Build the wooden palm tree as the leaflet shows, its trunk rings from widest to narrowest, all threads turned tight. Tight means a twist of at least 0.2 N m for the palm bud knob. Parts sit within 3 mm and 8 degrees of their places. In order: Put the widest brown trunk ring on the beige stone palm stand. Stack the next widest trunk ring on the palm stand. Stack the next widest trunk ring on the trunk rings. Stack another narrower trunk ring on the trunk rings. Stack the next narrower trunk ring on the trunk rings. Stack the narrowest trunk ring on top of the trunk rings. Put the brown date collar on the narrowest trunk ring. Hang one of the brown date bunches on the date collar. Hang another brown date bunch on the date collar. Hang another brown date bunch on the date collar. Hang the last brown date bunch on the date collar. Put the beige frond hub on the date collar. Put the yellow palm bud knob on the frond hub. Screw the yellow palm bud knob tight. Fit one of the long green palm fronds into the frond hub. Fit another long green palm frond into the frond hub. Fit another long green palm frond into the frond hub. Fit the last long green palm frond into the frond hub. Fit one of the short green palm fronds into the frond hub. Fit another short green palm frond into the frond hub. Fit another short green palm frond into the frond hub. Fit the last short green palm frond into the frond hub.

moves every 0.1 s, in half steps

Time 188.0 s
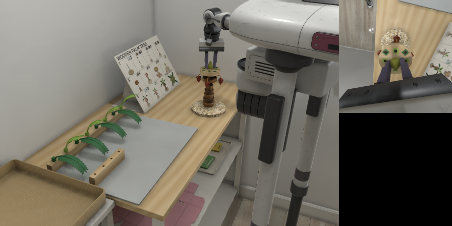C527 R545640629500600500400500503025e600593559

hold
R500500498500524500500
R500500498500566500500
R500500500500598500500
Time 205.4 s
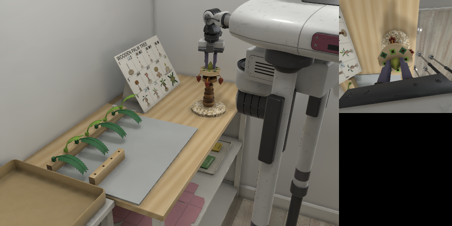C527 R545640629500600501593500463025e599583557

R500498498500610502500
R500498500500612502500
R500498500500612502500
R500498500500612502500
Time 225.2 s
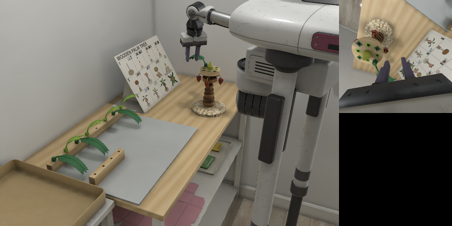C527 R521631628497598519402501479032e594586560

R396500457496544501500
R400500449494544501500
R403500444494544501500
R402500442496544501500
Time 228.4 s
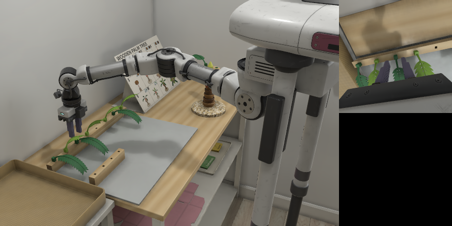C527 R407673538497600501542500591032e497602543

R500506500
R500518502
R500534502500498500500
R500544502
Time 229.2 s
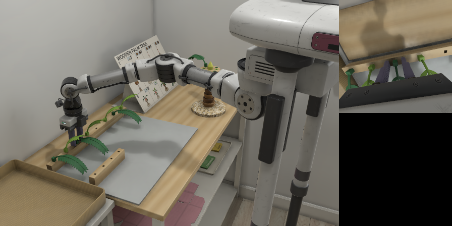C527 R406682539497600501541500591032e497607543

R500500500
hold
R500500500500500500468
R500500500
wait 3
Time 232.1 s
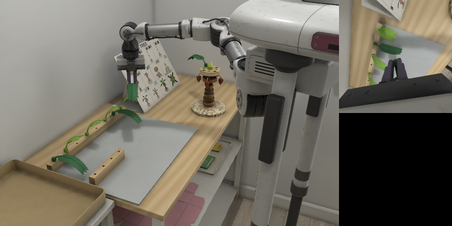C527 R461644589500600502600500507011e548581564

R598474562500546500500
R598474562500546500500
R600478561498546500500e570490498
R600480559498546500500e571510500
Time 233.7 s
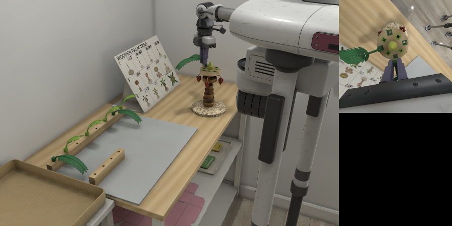C527 R537633624500600500548500412011e595575556

R500500500
hold
R500502500
R500512500
R502522500500498500500
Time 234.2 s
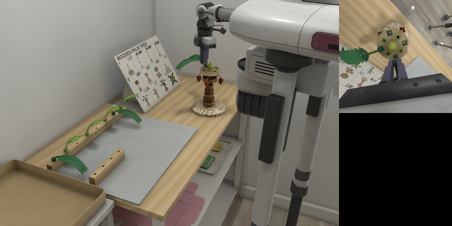C527 R537634624500600501548501412011e596576556

R502522500
R500516500500498500500
R500510500
R500510500
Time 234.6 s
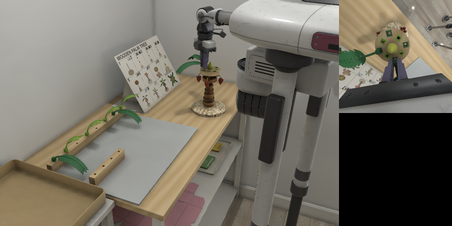C527 R537638624500600501549500413011e596577556

hold
R500504500
hold
hold
R500504500
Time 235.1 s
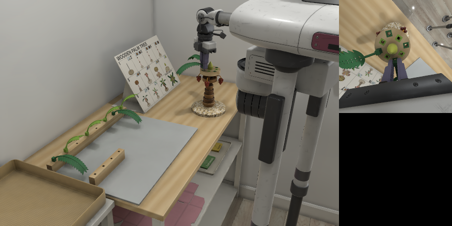C527 R537638624500600501549501413011e596578556

R500510500
R500512500
R500512500500500500510
R500508500500500500509
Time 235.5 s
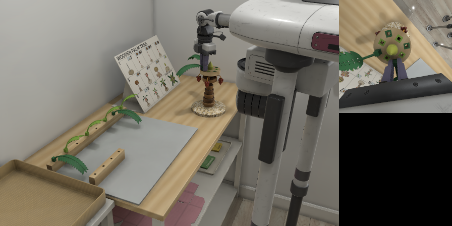C527 R537641624500600501549501413011e596579557

hold
hold
hold
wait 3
R500486500
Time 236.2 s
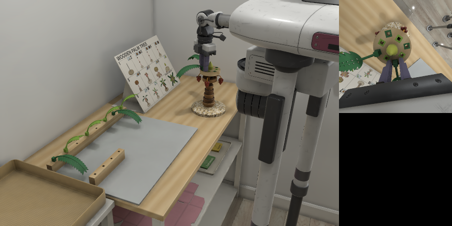C527 R537641624500600501549501413020e597579557

R498470500
R484450499500494500500
R462438496500488500504
R430444494500480500500
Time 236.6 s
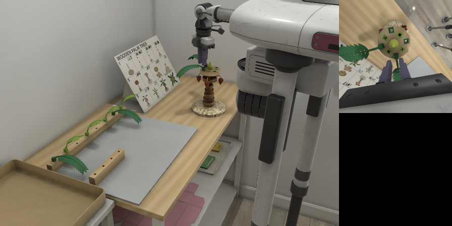C527 R534632624500600501552501415020e593575557

R404462491500472500500
R390474488500466500500
R388476488500466500500
R390480480500466498500
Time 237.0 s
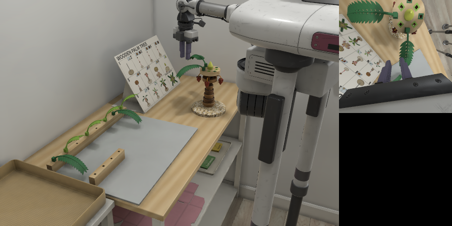C527 R513625622500600500570500428024e578574561

R389484474500464498500
R391492464502464500500
R394500457502464500500
R398506451500464500500
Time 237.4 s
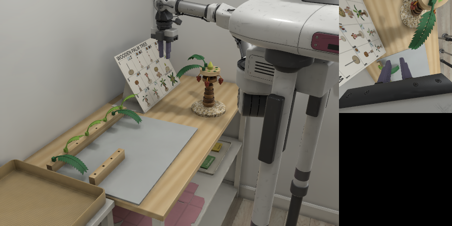C527 R490623616500600501586500448024e563574563

R400508448500464500500
R402512442500466500500
R404516438502466500500
R407518437502466500500
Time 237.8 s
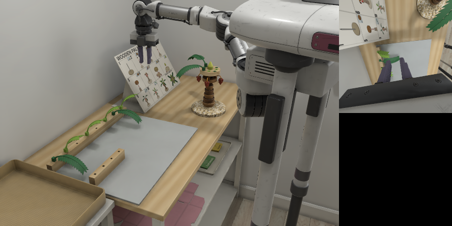C527 R472625606501600501595500469024e549576563

R409520435500466500500
R411522433500466500500
R412524431500466500500
R414524430500466500500
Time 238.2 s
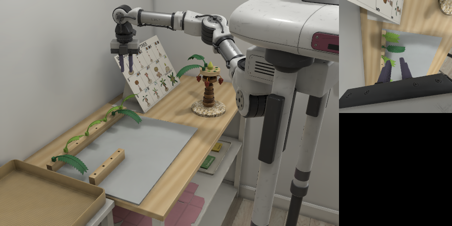C527 R451630591500600502600500496024e536579561

R414526428500466502500
R417528426502466502500
R420530423502466500500
R424534422500466500500
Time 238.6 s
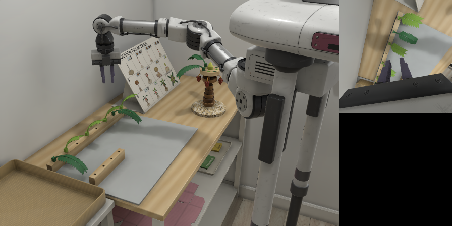C527 R434636575500600502598500520024e522582557

R426536420500464500500
R431538419500464500500
R433540417502464502500
R437542416502466502500
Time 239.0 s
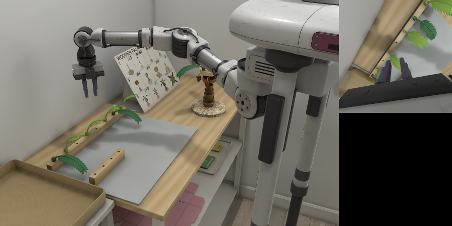C527 R419643559499600502589500545024e509587550

R440544413500466500500
R442546413500464500500
R446550412500464500500
R451550411502466502500
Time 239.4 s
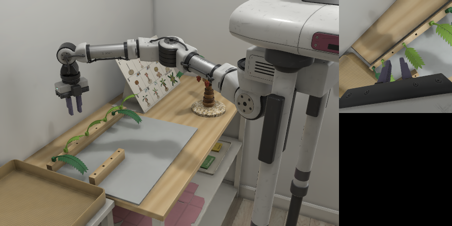C527 R407653541499600502575500566024e497593542

R455552409502466502500
R457552408500466502500
R461556409500466500500
R466552414500468500500
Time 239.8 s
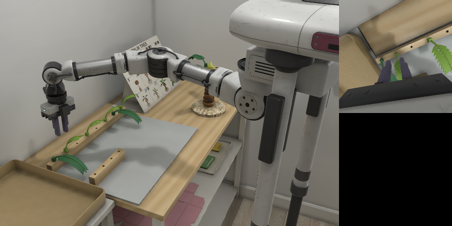C527 R398664522498600502557500582024e488599532

R473548421500470500500
R481536441500478502500
R489524463500488502500
R495510485
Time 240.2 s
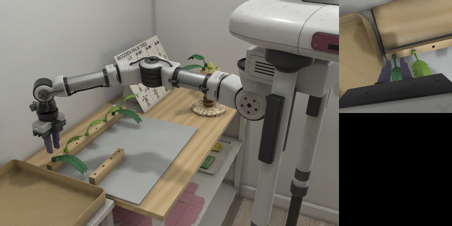C527 R393672509497600501543500590024e483604525

R497502495500498500500
R500500500
hold
hold
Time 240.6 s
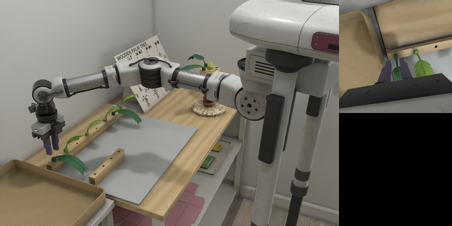C527 R393672509497600501542500591024e483604525

R500508502
R498518502
R497536504
R497544504
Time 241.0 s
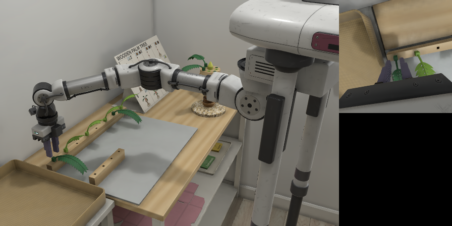C527 R393676509497600501542500591024e482606524

R500540502
R500528500
R500512500
hold
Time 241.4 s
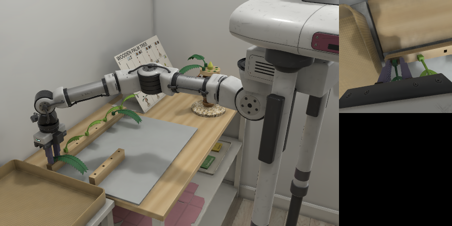C527 R393682509497600501542500591024e482609524

hold
R500500500502500500476
hold
hold
hold
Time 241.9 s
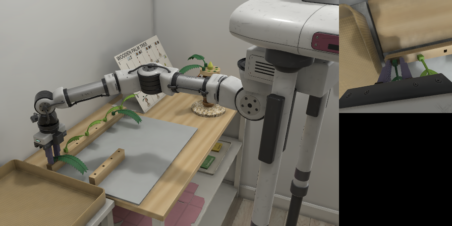C527 R393682509497600502542500591023e482609524

hold
hold
R500498500
R500488500
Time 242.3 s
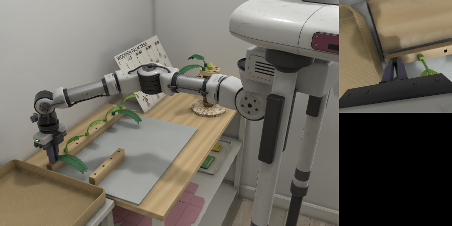C527 R393682509497600502542500591011e482609524

R500470500
R504442503500502500500
R513422509
R536418525498504500500
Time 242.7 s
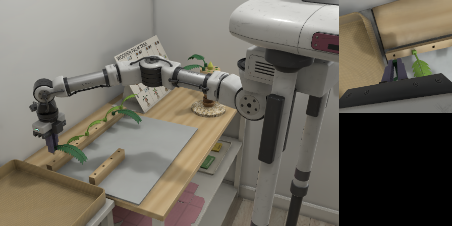C527 R394670510497600502543499590011e483603526

R560426545498508500500
R575434556498510498500
R577436556498510498500
R577440554498510498500
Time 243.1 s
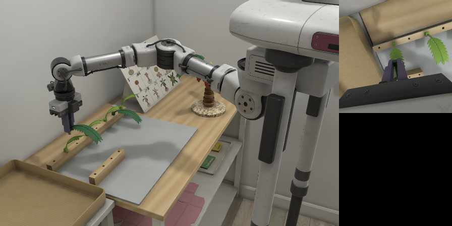C527 R409656521497600502549500587011e496593541

R580442557500510498500
R584448560500510498500
R584452562498512500500
R586458562498512498500
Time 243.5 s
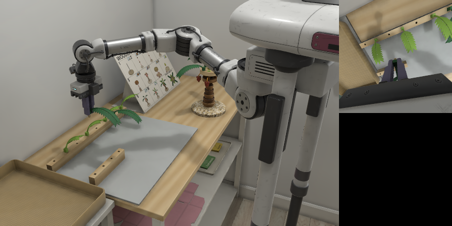C527 R426645533497600501556500583011e513585552

R587462564498510498500
R587464564500510498500e590482538
R587466564500510500500
R589470565500510498500
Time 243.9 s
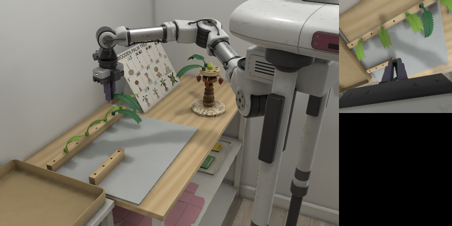C527 R445638546497600502562500579011e532581560

R589472565498510498500
R589474565498510498500
R589476565498510498500
R591476565500510498500
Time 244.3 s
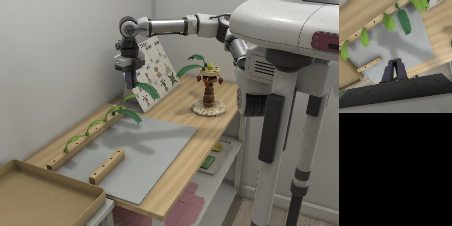C527 R463632559499600501567500574011e551578564

R591478565500510500500
R591480567500510500500
R591482567498510498500
R589484565498510498500
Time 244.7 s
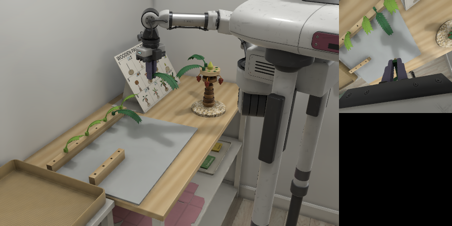C527 R482628573499600501572500569011e570576563

R591486565500510498500
R591490567500510500500
R593492567500510500500
R593496567500512498500
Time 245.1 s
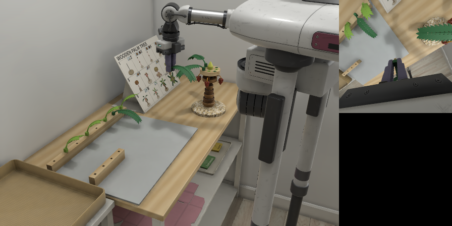C527 R499626585499600501577501564011e585577560

R593498567500512498500
R591500567498510498500
R591504567498510500500
R591508567500510500500
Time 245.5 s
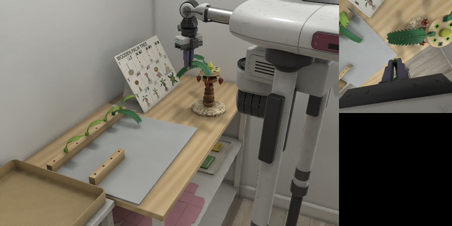C527 R520626600499600500582501557011e597578557

R593512565500510498500
R591516565500510498500
R589518565500510498500
R584522562500510500500
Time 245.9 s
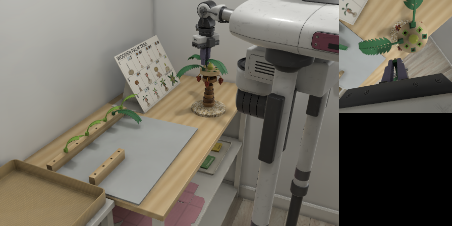C527 R539630613500600500586500551011e604582554

R575522554500510500500
R555518540
R534510525500504498500
R516504511
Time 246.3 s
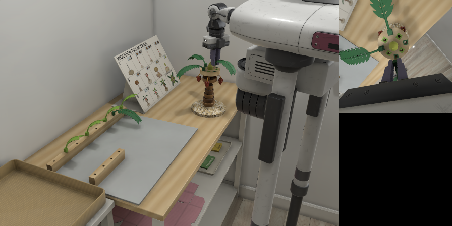C527 R549633620500600499588500547011e607584553

hold
hold
hold
R498512500504498503500
R498522502505498503500e513520496
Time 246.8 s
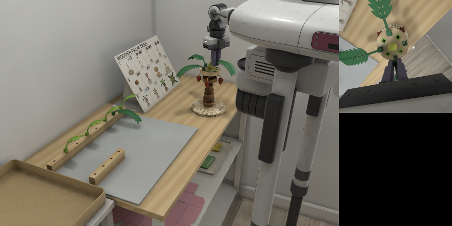C527 R549635620500600501588500548011e608585553

R500522502504498503500
R500514502
R500510500
R500512498
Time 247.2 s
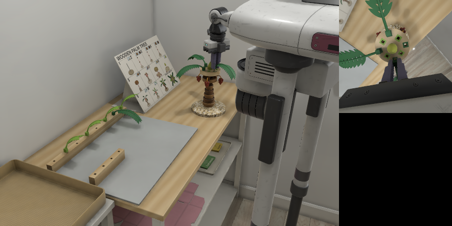C527 R549638621499600502587500549011e609588553

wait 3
R500500500
hold
R500506500
R500510500
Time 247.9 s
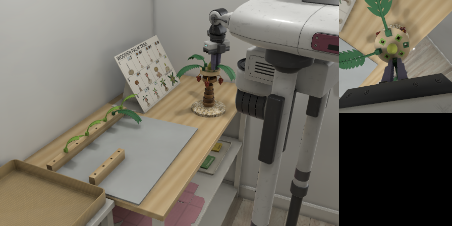C527 R549639621499600502587500549011e609588553

R500512500
R500510500500500500510
R500506500500500500509
hold
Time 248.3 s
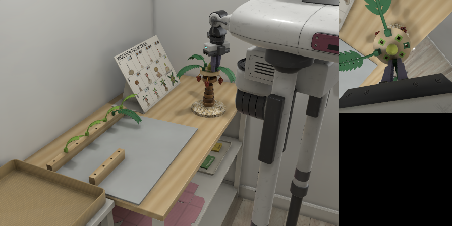C527 R549641621499600502587500549011e610589553

hold
hold
hold
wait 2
R500486500
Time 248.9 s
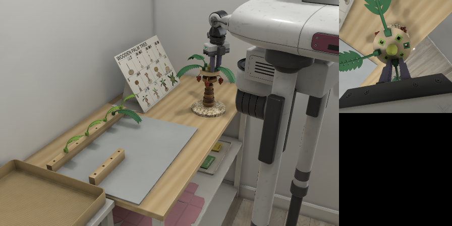C527 R549641621499600502587500549020e610589553

R496470499
R480450496500498500500
R461438490500494500512
R428446484500490500500
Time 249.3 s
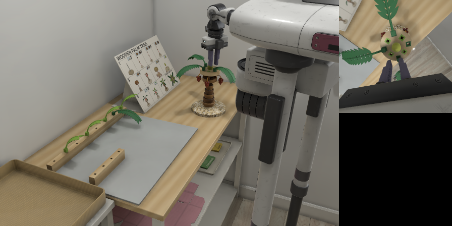C527 R545632620498600502586500550020e607585553

R402464479500488500500
R387478475500486500500
R387484475500486500500
R387490475500486500500
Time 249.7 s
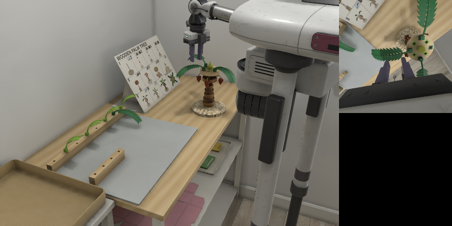C527 R524626615499600502581500558032e594581559

R384492477500486500500
R384494477502486500500
R385496475502486502500
R387500475500486502500
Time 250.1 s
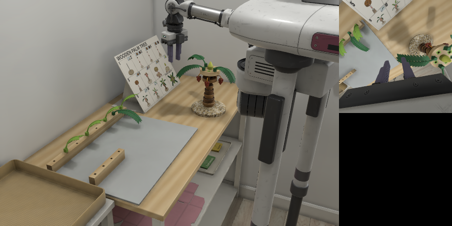C527 R500625611498600502575500566032e577580563

R387504475500484500500
R386512477500484500500
R387520475502484500500
R393534477502484502500
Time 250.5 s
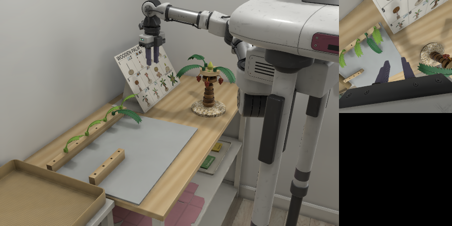C527 R477627606498600502567500574032e557582565

R396546477502484502500
R402560480500484500500
R408570482500484500500
R418580484502484502500
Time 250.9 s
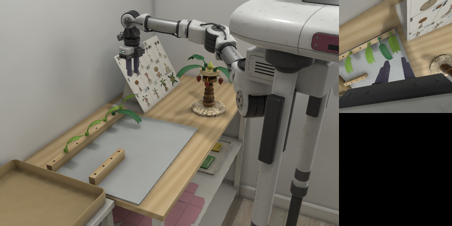C527 R456638602498600501558500581032e539588565

R427588486502484502500
R435594487502484500500
R439598488502486500500
R447596489500486500500
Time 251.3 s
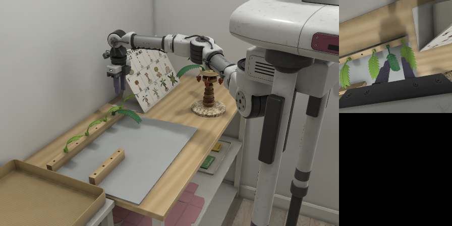C527 R442657599497600502549500587032e526599562

R453588491500488502500
R467564493502492502500
R478540496502494500500
R490516498
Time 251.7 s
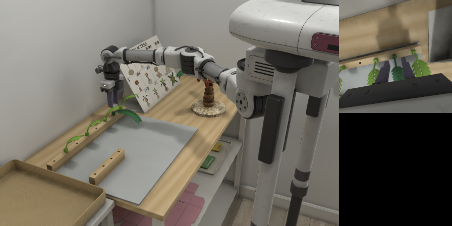C527 R435671598497600502543500590032e518607559

R496506499
hold
hold
R500508500
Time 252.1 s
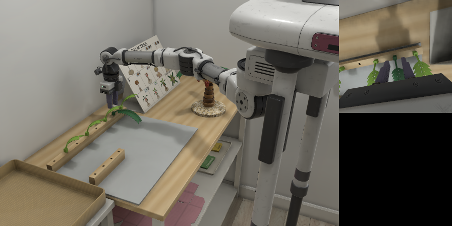C527 R434672598497600502542500591032e517607558

R500518498
R500536498500502500500
R500544500
R500540500
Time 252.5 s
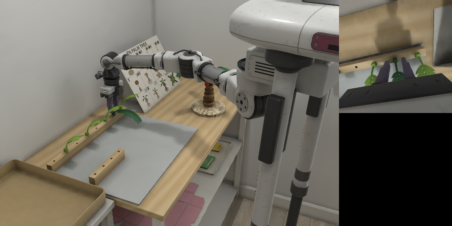C527 R434679597497600502543500590032e517610558

R500528500
R500512500
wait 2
R500500500500500500468
hold
